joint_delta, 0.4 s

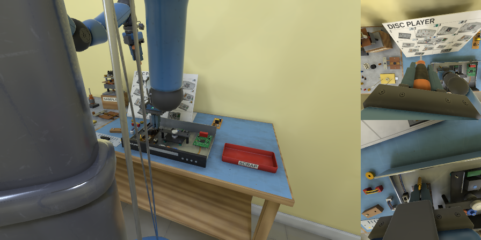R joints 0 1 90 0 -91 35, 441 -218 38, 0 0 -100, -58 -81 0, 8. L joints -35 50 69 0 -105 166, 612 -160 359, 20 -14 -97, -75 -66 -6, 29. Torso joints 793. Base. Camera -338 -132 436, 87 -24 -43, -26 -96 1

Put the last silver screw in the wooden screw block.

R500497546500457500497 L500500501500499500471 B500500500
